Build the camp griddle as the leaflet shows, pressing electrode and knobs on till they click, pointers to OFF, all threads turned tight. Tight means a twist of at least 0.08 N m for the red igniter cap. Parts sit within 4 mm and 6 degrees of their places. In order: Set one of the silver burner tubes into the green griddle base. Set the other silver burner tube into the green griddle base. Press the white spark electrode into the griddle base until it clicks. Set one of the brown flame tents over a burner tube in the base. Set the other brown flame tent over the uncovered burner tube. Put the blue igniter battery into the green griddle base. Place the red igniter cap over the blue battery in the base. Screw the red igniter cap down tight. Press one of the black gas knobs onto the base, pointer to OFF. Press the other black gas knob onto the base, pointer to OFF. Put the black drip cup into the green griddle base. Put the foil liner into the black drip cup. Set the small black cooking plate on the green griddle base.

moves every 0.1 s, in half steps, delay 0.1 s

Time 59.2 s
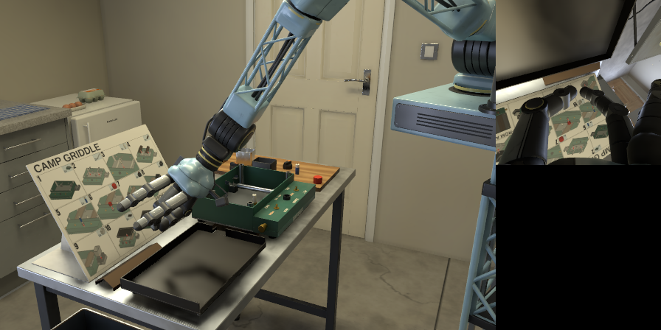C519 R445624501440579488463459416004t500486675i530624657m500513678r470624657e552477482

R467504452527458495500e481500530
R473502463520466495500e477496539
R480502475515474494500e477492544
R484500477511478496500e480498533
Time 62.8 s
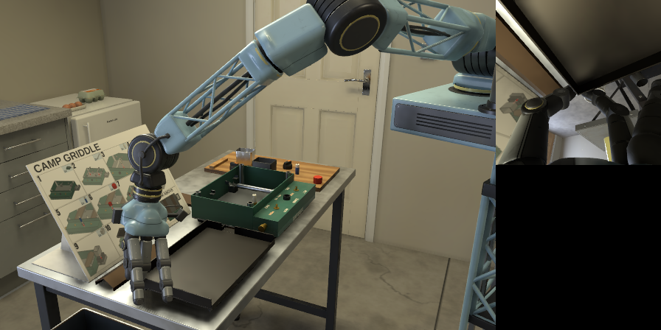C519 R435643477479597487550500413007t500484676i530625657m500515679r470624657e543508478

R510500508t500502500m500494498
hold
hold
Rm500494497
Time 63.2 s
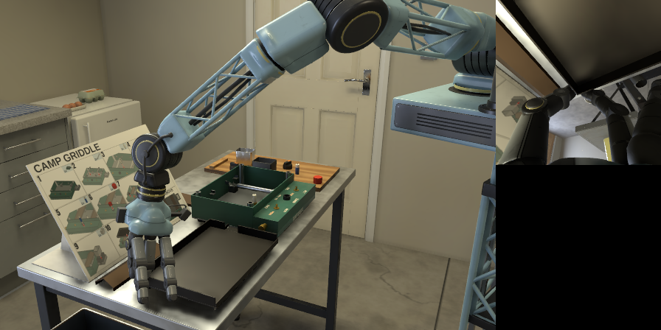C519 R436643478479597487550499413006t500484676i530625657m500514679r470624657e543507478

hold
Rt500503499
R501498502m500494498
R497494499
R493490497
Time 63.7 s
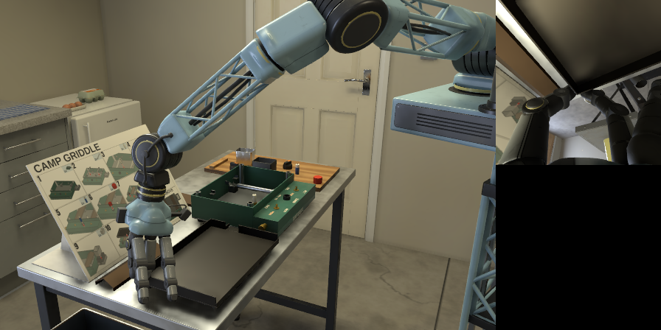C519 R437643478480597488550500413005t500485677i530625657m500513678r470624657e543507478

R491480496t500503498
R492474495
R496474498t500499500m500501500
R500480504498504501500m500503501
